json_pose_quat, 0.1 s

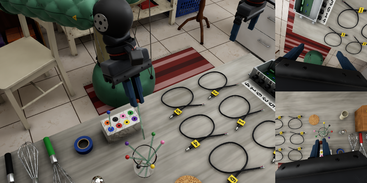R 908 -588 281, 43 -3 -90, 0 -100 4, 10. L 851 -19 215, 0 0 -100, 0 -100 0, 110. Camera 1211 -830 739, -52 42 -74, 63 78 0
{"right": {"position": [0.908, -0.588, 0.281], "rotation": [0.018, 0.976, 0.003, 0.219], "gripper": 0.010}, "left": {"position": [0.851, -0.019, 0.215], "rotation": [0.001, -1.000, 0.000, 0.001], "gripper": 0.110}}

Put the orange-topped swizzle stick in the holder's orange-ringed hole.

{"right": {"position": [0.907, -0.588, 0.282], "rotation": [0.014, 0.977, 0.002, 0.215], "gripper": 0.000}}
